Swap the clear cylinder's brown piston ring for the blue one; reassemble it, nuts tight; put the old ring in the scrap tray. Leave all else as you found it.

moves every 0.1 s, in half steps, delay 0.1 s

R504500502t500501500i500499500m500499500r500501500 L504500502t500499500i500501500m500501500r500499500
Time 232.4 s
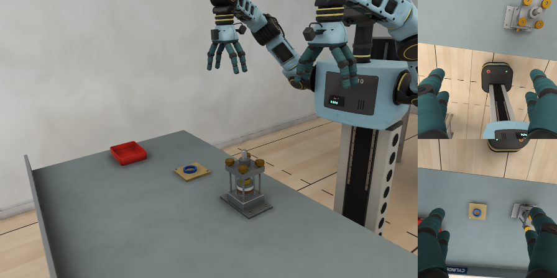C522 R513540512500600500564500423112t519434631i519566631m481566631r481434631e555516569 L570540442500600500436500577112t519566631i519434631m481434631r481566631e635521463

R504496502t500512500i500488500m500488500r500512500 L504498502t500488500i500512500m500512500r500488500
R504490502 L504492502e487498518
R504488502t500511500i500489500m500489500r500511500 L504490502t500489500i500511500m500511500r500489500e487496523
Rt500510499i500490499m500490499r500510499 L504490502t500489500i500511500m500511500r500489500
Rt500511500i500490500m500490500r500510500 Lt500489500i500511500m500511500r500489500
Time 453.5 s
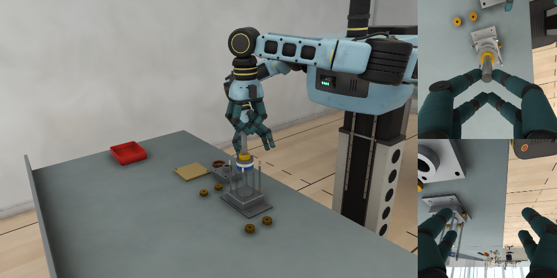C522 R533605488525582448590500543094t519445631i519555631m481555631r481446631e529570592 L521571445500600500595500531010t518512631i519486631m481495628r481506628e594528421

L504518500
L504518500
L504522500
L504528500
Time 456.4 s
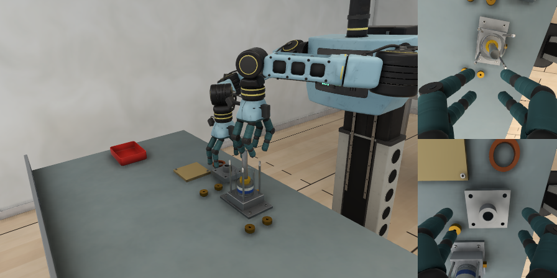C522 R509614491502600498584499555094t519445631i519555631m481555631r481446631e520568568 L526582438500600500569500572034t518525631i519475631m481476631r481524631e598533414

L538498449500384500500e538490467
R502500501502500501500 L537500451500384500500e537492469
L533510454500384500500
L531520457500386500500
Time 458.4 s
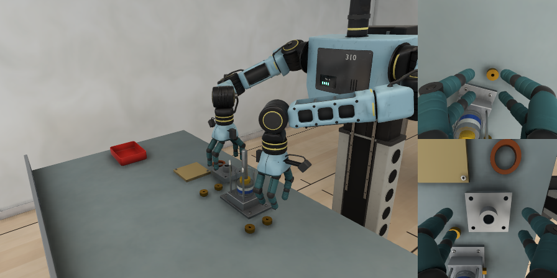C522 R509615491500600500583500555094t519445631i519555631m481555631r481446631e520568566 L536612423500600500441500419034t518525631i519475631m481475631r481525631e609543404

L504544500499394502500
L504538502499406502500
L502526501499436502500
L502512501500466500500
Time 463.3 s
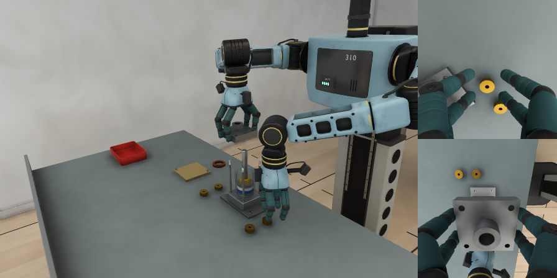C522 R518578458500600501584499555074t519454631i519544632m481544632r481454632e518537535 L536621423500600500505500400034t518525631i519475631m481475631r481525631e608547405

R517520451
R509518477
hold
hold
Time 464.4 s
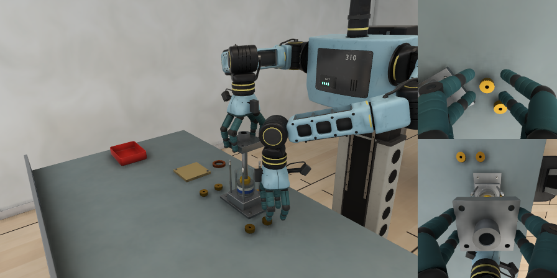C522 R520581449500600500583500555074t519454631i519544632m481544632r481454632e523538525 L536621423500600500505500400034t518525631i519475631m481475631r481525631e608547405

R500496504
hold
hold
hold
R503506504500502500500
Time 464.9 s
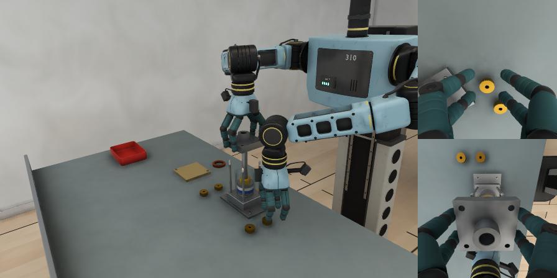C522 R520581449500600500583500555074t519454631i519544632m481544632r481454632e523538525 L536621423500600500505500400034t518525631i519475631m481475631r481525631e608547405

R505514504
R505522504
R503524504
R501532503
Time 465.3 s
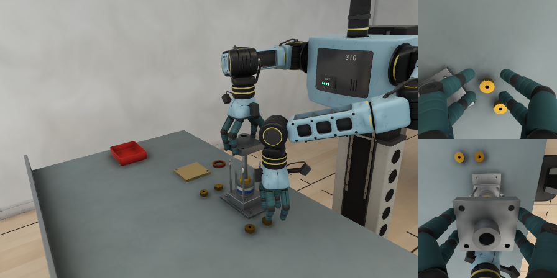C522 R520584449500600500584500554074t519454631i519544632m481544632r481454632e523539526 L536621423500600500505500400034t518525631i519475631m481475631r481525631e608547405

R501542503
R501544503
R501538503
R501532503
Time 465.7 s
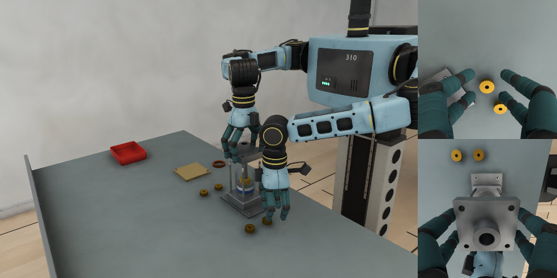C522 R520590449500600500584500554074t519454631i519544632m481544632r481454632e523541526 L536621423500600500505500400034t518525631i519475631m481475631r481525631e608547405

R501528503
R501532503
R501538503
R501538503
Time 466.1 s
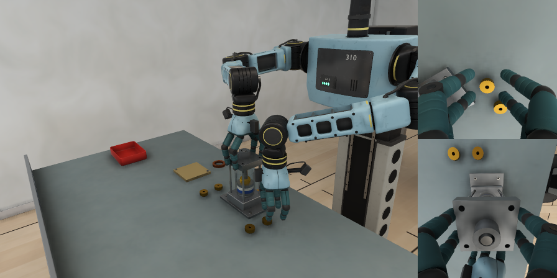C522 R520595449500600500584500554074t519454631i519544632m481544632r481454632e523544526 L536621423500600500505500400034t518525631i519475631m481475631r481525631e608547405

R501532503
R501526503
R501522503
hold
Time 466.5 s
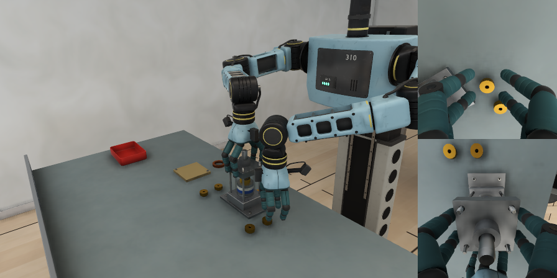C522 R520601449500600500584500554074t519454631i519544632m481544632r481454632e523546526 L536621423500600500505500400034t518525631i519475631m481475631r481525631e608547405

hold
R501508503
hold
Ri500467494r500533495
Rm500468495
R501510503t500510500i500483499m500483499r500517499
Rt500499500i500500501m500499500r500500501
Rt500498500i500502500m500502500r500498500
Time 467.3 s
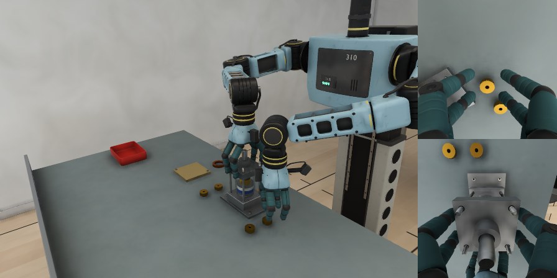C522 R520601449500600500584500554075t519454631i519544631m481544632r481454632e523547526 L536621423500600500505500400034t518525631i519475631m481475631r481525631e608547405

Rt500496500i500504500m500504500r500496500
Rt500494500i500508500m500508500r500494500
R503498504t500494500i500509500m500509500r500493500
Rt500496500i500506500m500506500r500496500
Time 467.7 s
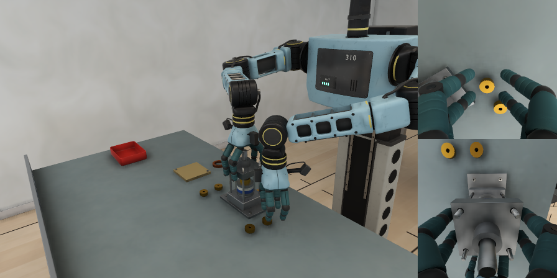C522 R520603449500600500584500554086t519448631i519550632m481550632r481449632e523547526 L536621423500600500505500400034t518525631i519475631m481475631r481525631e608547405

Rr500499499
R501490503r500500499
R502472501m500500499
R502458501
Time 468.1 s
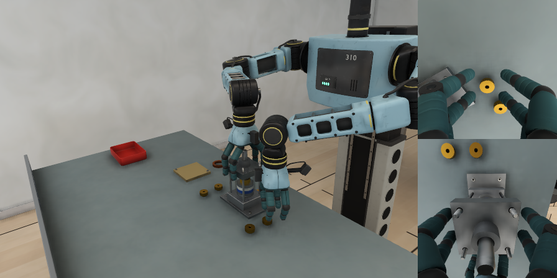C522 R520602449500600500584500554092t519446631i519554632m481554632r481446631e523547526 L536621423500600500505500400034t518525631i519475631m481475631r481525631e608547405

R501450503
R503448504500498500500t500511500i500490499m500490500r500512500
R501446503500490500500m500488500
R485446508500478500500t500511500i500490500m500488500r500512500
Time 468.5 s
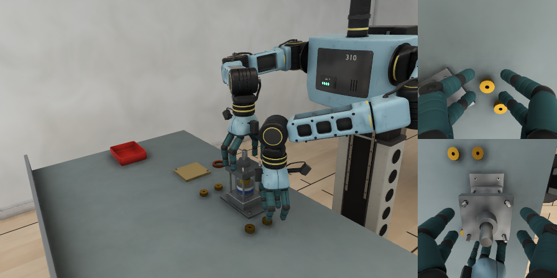C522 R520594449500600500584500555084t519451631i519550631m481550631r481451631e523544526 L536621423500600500505500400034t518525631i519475631m481475631r481525631e608547405

R456450519500466500500t500511500i500488500m500488500r500512500
R423460532500456500500t500511500i500488500m500488500r500512500
R398476542500450500500t500512500i500488500m500488500r500512500
R384492548499446502500t500512500i500488500m500488500r500512500
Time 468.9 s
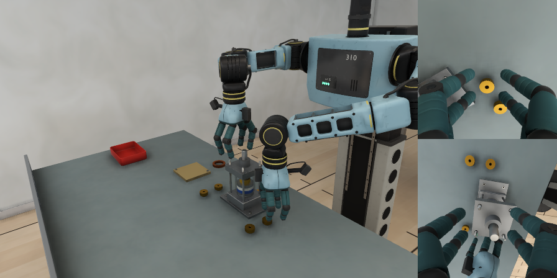C522 R512586452500600500571500570057t519464631i519537631m481536631r481465631e522540528 L536621423500600500505500400034t518525631i519475631m481475631r481525631e608547405

R376502551499446502500t500501500i500498500m500498500r500502500
R382524548499444502500t500511497i500483496m500483496r500517496
R399554540499444502500t500503500i500495500m500496500r500504500
R425588531499444502500i500495500
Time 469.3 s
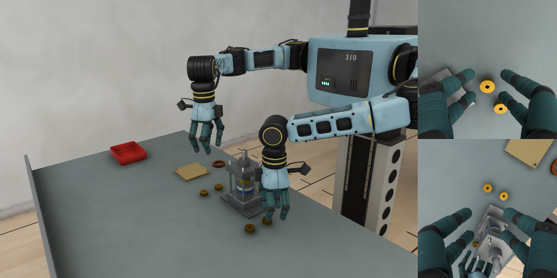C522 R492588460500600500546500589036t519474630i519526630m481525630r481476630e520539531 L536621423500600500505500400034t518525631i519475631m481475631r481525631e608547405

R456614519499444502500t500511498i500484496m500485496r500515496
R480626510499444502500t500499500i500501500m500502500r500498500
R496628505499446502500i500503501m500503501
R503612504499454502500t500494501r500491502
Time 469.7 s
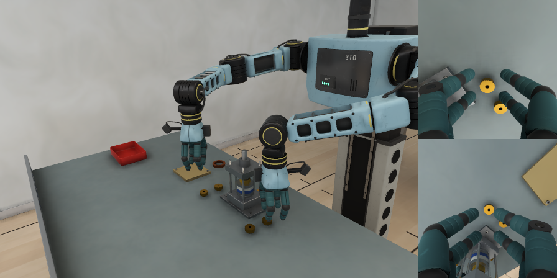C522 R484606462501600500516500599023t519479630i519518629m481518629r481482629e521546530 L536621423500600500505500400034t518525631i519475631m481475631r481525631e608547405

R504588502499464502500
R504558502499476502500
R504532502m500501500
hold
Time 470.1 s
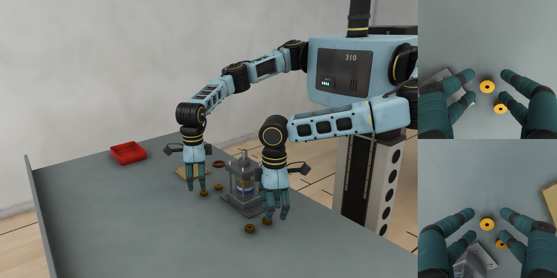C522 R484620462501600500497500600034t519475631i519525631m481525631r481475631e523553529 L536621423500600500505500400034t518525631i519475631m481475631r481525631e608547405

hold
hold
hold
R502510501 L504512502
R502522501 L506524501
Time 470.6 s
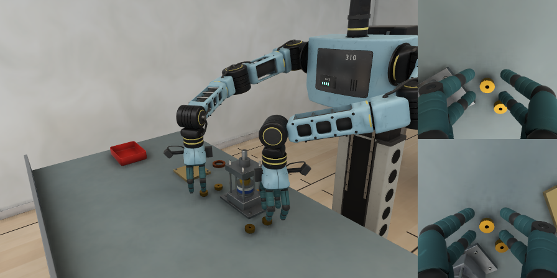C522 R484621462500600499496501600034t519475631i519525631m481525631r481475631e523554528 L536621423500600500505500400034t518525631i519475631m481475631r481525631e608547405

R500532500502498501500 L506534501
R503534499 L506536501
R502524501 L504526502
hold
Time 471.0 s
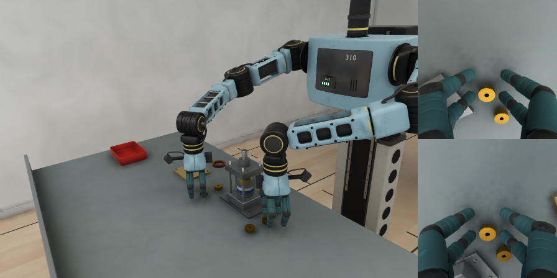C522 R484626462500600500495500600034t519475631i519525631m481525631r481475631e525556526 L537626423500600500505500400034t518525631i519475631m481475631r481525631e608549406

R503502504499500502500
Rt500504500i500495500m500495500r500505500 Lt500495500i500505500m500505500r500495500
hold
Rt500504500i500494500m500495500r500505500 Li500505500
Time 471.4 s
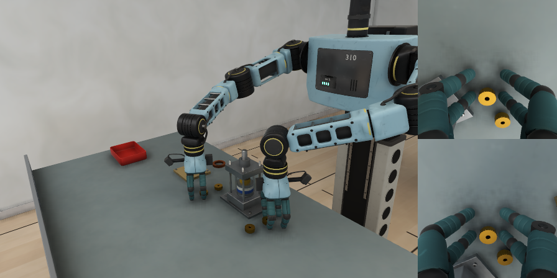C522 R484627462500600500495500600030t519477631i519523631m481523631r481477631e525556525 L537627423500600500505500400030t518523631i519477631m481477631r481523631e608550406

Rt500504500i500494500m500495500r500505500 Lt500495500i500505500m500505500r500495500
Rt500504500m500495500r500505500 Lt500496500i500504500m500505500r500495500
Rt500504500 Lt500499500m500502500r500498500
Rt500501499i500496498m500495498r500504498 Lt500497499i500507498m500507498r500493498
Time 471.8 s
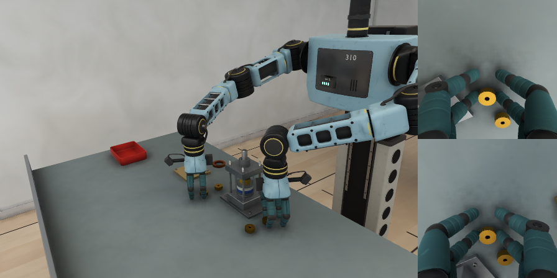C522 R484627462500600500495500600019t519482631i519517631m481519632r481481631e525556525 L537627423500600500505500400019t518518631i519482631m481481631r481519631e608550406

Rt500504498i500491496m500489496r500510496 Lt500494497i500512495m500513495r500487495
Rt500507497i500486494m500484494r500516494 Lt500491497i500514494m500516494r500484494
Rm500484494r500516494 Lr500485494
R503498504 Lt500497499i500505498m500515494
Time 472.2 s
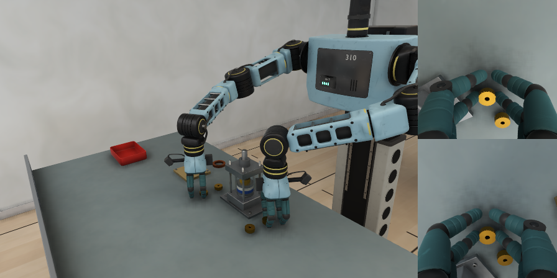C522 R484627462500600500495500600004t519487629i519508627m481518631r481482631e525556525 L537627423500600500505500400001t518511628i519494627m481482631r481517631e608550406

hold
R503496504 L502496501t500506503i500488505m500502500r500498500
R504482502500498500500i500499500 L502482501500498500500
R503464504500496500500r500515494 L502464501500496500500r500498501
R503434504500486500500 L504434502500488500500m500504500r500496500
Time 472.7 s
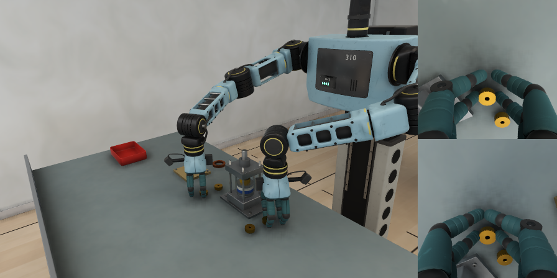C522 R484627462500600500495500600000t519489628i519504626m481518631r481483631e525556526 L537627423500600500505500400009t518514630i519489629m481481631r481518631e608550406

R504410502500474500500m500485494 L503410504500480500500m500505500
R505386503500462500500 L502386501500470500500r500495499
R506372501500456500500r500514495 L503372504500466500500m500506499
R514366498500454500500 L502366514500464500500r500494498
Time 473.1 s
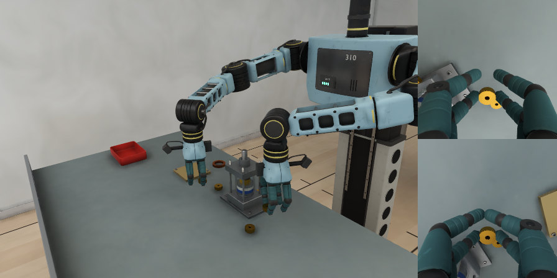C522 R484614462499600500482500598000t519489628i519504626m481518631r481483631e522550529 L537614423500600500515500401015t518516631i519484631m481482632r481519632e610544404

R528370489501452498500i500500499 L501370531500462500500m500506498
R554394470501452498500 L496394564500462500500m500507498r500493498
R581424452501452498500 L494426595500462500500m500507497
R599458441500452500500i500499500r500515494 L493458616501462498500r500493497e452472539
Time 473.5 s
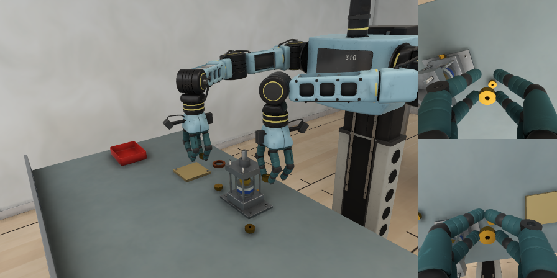C522 R488593460499600500457500590000t519489628i519504626m481518631r481483631e521541529 L536593427499600500536500407015t518516631i519484631m481482632r481518632e610536404

R602482440500456500500 L492482618501464498500m500508497r500492497
R582502453500464500500 L494502595502472501500
R555514469500474500500 L498514565502480501500m500508497
R529514485 L499514535502488501500r500491497
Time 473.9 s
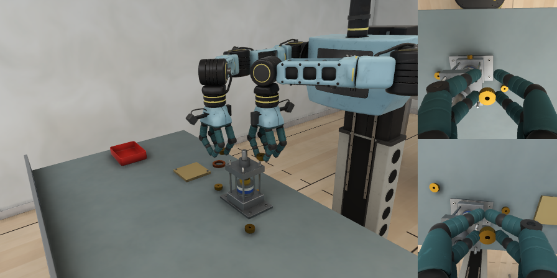C522 R503588450499600500436499577000t519489628i519504626m481518631r481483631e524539524 L535589445500600499554500416015t518516631i519484631m481482632r481518632e603532410

R514508494 Lm500509497
hold
Lr500490496
Lm500510496
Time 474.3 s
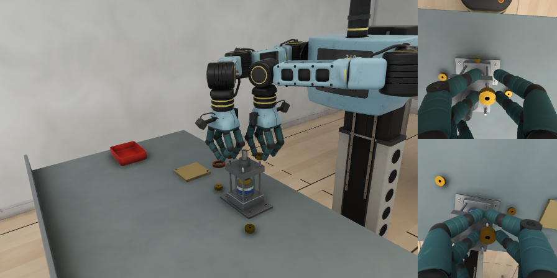C522 R506590448499600500431499572000t519489628i519504626m481518631r481483631e525540523 L534590449500600500558500419015t518516631i519484631m481482632r481518632e601533412

hold
Lm500511496
R501502503500498500500t500499500i500499500m500486495r500514495 L504502502r500489496
R501508503501498498500i500501500r500513495 L504508502
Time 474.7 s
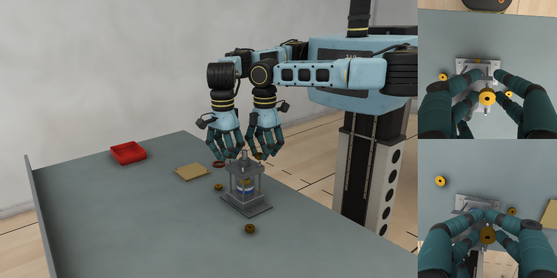C522 R506590448499600500431500572000t519489628i519504626m481518631r481483631e525540523 L534591450500600500558500419015t518516631i519484631m481482631r481518631e601533411

R501514503m500487495 L504512502498500499500m500511496
R503518504 L502516501m500512496r500488496
R503518504r500512495 L501518503
R503518504 L501518503
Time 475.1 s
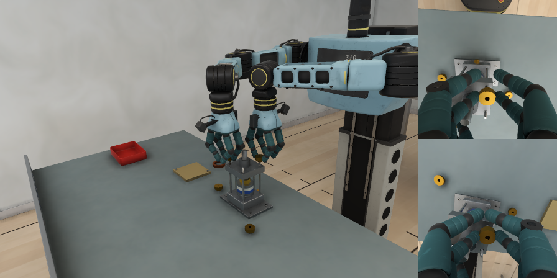C522 R506592448500600500430500572000t519488628i519505626m481518631r481482631e525541522 L534592450500600500558500419015t518516631i519484631m481482631r481518631e601533412

R499514506500524500500m500488495 L505514498500524500500m500513496r500487496
R497510512500568500500i500501501r500512496 L508508493500564500500
R496504518500610500500 L509504486500600500500
R496500522500632500500m500488496 L506500483500622500500m500514495r500486496
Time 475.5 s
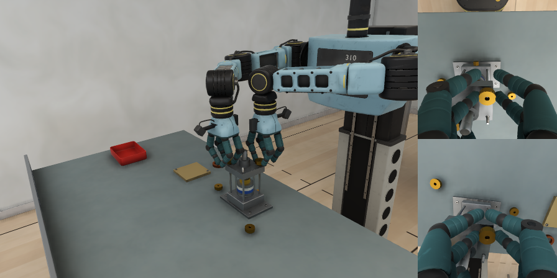C522 R506595449500600500440500580000t519488628i519505626m481517631r481482630e525542523 L535595449500600500547500412015t518516631i519484631m481482631r481518631e601535411

R500500524500642500500 L502500481500632500500
R503500526500644500500m500488496 L499500479500634500500
R508500524500646500500 L494500480500636500500m500514495r500485495
R513500524500646500500 L491500482500636500500
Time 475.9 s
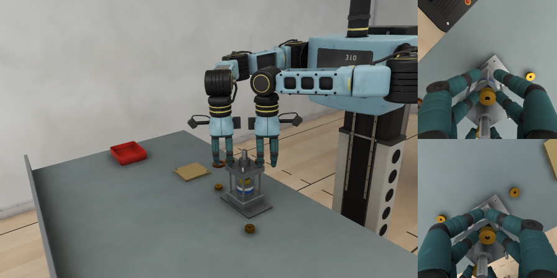C522 R505595452500600500513500599001t519488628i519506627m481518631r481482630e522543527 L535595446500600500478500402015t518516631i519484631m481483631r481518632e603536410

R516500521500646500500 L487500485500636500500m500515495
R519500516503646499500 L485500489500636500500r500485495
R515500510501596498500t500499501i500501500m500490496r500511496 L489500495500588500500t500505500i500495500m500510495r500490495
R502500501501506498500t500495502i500507502m500495498r500505498 L502500501499504502500m500509495r500491495
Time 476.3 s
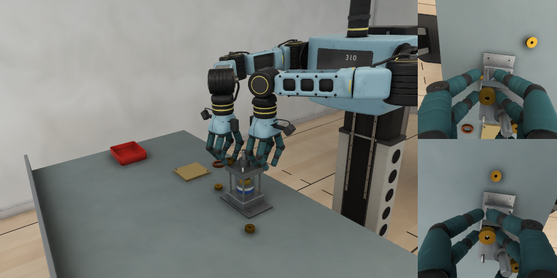C522 R507595455500600499582500558001t519488628i519506627m481517631r481482631e520544531 L533595443500600500417500445015t518516631i519484631m481482632r481517632e602537410

R492498494500422500500t500492503i500513504m500501500r500499500 L512500508499426502500
R486498487500372500500t500492503i500514504m500503501r500497501 L517498515499382502500m500508496r500492496
R488498483499354502500m500503501r500497501 L516498519500364500500m500507497r500493497e503490499
R491500482499348502500t500497500r500498500 L512498521500358500500
